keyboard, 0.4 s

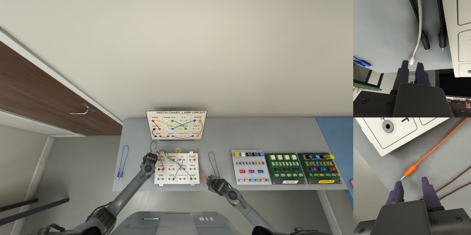R 241 973 -123, -5 100 2, 28 -1 96, 38. L -232 966 -70, -34 82 -46, 81 0 -58, 17. Base. Head 0 69. Camera 1016, 0 93 36, 100 0 0

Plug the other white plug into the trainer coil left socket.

R> a1 r14
